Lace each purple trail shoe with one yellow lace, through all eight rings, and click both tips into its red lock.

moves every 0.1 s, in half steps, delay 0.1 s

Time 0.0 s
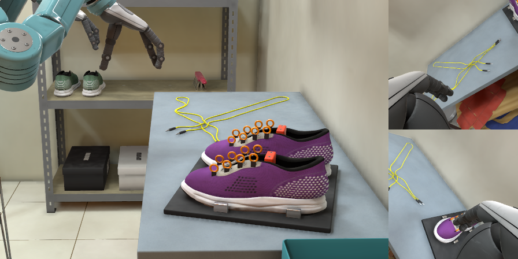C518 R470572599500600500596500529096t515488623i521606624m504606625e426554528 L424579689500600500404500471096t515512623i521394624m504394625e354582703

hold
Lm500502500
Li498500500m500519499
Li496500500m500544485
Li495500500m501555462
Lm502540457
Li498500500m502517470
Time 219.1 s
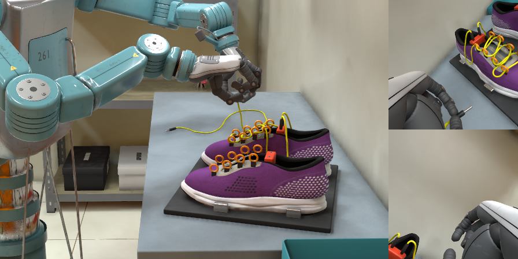C518 R533585577561579512579442479006t517532607i518563608m507543574e434576525 L531605641479596485407485534000t518463606i520447609m507455563e485560723

L491490498503490503500t501495498i500505496
hold
hold
L500500500
hold
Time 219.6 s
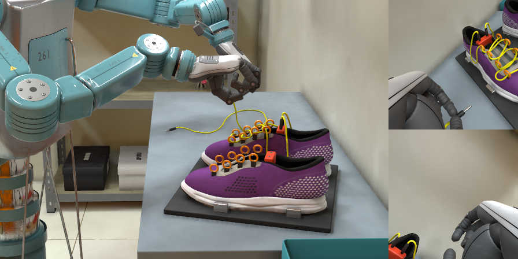C518 R533585577561579512579443479006t517532607i518563608m507543574e434576525 L529602641478596484405482525000t518463606i519447608m507455563e486559722

hold
B500499500
B500493500
B500480500
B500466500
B500454501
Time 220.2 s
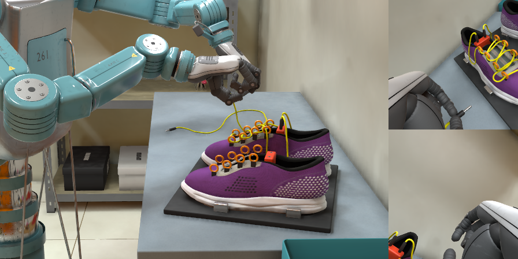C518 R533585575560579512579443479006t517532607i518563608m507543574e433576522 L528602638478596484405482525000t518463606i519447608m507455562e485559718

B500445501
B500441501
B500440500
B500443500
B500449501
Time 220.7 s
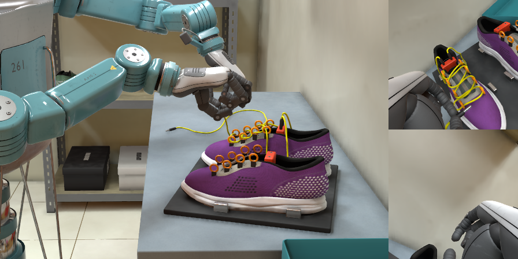C518 R525585546560579513579442479006t517532607i518563608m507543574e425576494 L520602609478596484405482525000t518463606i519447608m507455562e477559690

B500458501
B500470500
B500485500
hold
hold
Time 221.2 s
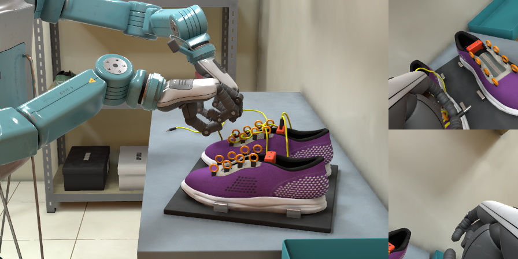C518 R520585526561579513579442479006t517532607i518563608m507543574e420576474 L515602589478596485405482525000t518463606i519447608m507455562e472559671

hold
hold
hold
hold
hold
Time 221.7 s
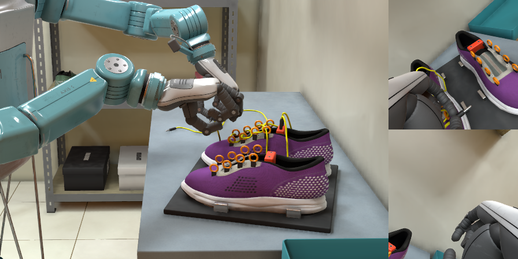C518 R520585527560579513579443479006t517532607i518563608m507543574e421576475 L515602591478596484405482525000t518463606i519447608m507455562e472559671

hold
R498506509499500504500 L505510488498500500500
R495516522499502511500 L510522475496500501500
R493528539497502519500 L520540456492500502500
R488538552494504526500 L525552442490500502500
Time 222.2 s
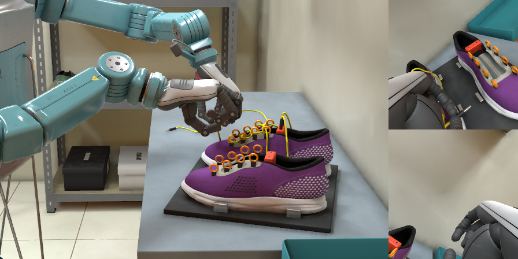C518 R519587530557582512582446479006t517532607i518563608m507543574e422576476 L517605587477596483405482525000t518463606i519447608m507455562e473561669

R486544561493504531500 L524554438490500502500
R487546563493504531500 L517544444492500500500t501493497i502507496
R489544563495504528500e541498556 L508530459t501492496i502508495
R492542560496504524500 L501516473i502509494
R499538556498502515500 L499508486t500495498i499506496
